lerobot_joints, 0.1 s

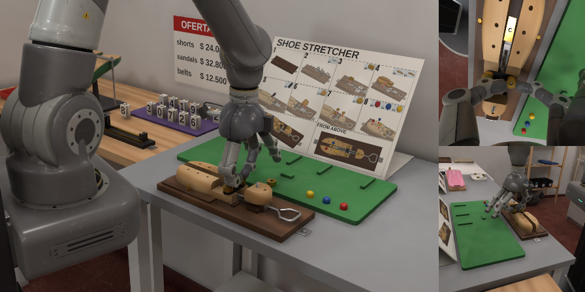R joints -25 17 -20 130 -1 41 -39, 454 45 51, -1 0 -100, 90 44 -1, 14, tips 0 -21 158, 30 122 159, 0 17 160, -30 122 159. Torso joints 744. Camera -159 -745 547, 53 75 -39, 82 -57 1
{"j1.pos": -24.7, "j2.pos": 17.0, "j3.pos": -19.8, "j4.pos": 129.8, "j5.pos": -0.8, "j6.pos": 40.5, "j7.pos": -39.0, "grip.pos": 9, "thumb_x.pos": 0.0, "thumb_y.pos": -20.8, "thumb_z.pos": 157.8, "index_x.pos": 30.3, "index_y.pos": 122.3, "index_z.pos": 158.7, "middle_x.pos": 0.0, "middle_y.pos": 16.7, "middle_z.pos": 160.1, "ring_x.pos": -30.3, "ring_y.pos": 122.5, "ring_z.pos": 158.6, "t1.pos": 744.5}

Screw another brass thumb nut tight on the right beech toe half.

{"j1.pos": -24.7, "j2.pos": 17.2, "j3.pos": -19.8, "j4.pos": 129.8, "j5.pos": -0.5, "j6.pos": 40.2, "j7.pos": -38.8, "grip.pos": 7, "thumb_x.pos": 0.0, "thumb_y.pos": -20.0, "thumb_z.pos": 157.7, "index_x.pos": 30.3, "index_y.pos": 124.6, "index_z.pos": 156.5, "middle_x.pos": 0.0, "middle_y.pos": 12.5, "middle_z.pos": 159.1, "ring_x.pos": -30.3, "ring_y.pos": 124.9, "ring_z.pos": 156.4, "t1.pos": 744.4}
